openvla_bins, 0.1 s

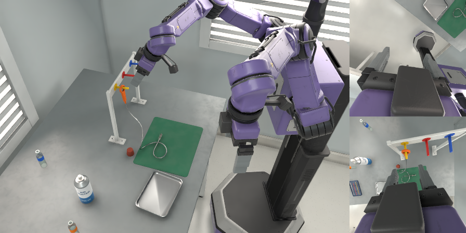R -130 -142 1213, -44 51 74, 27 -71 65, 56. L 140 76 782, -1 68 73, -6 -73 68, 94. Base. Camera 1131, 1 -68 -73

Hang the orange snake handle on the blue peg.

123 130 133 128 128 128 152 128 128 128 128 128 128 255 128 128 128
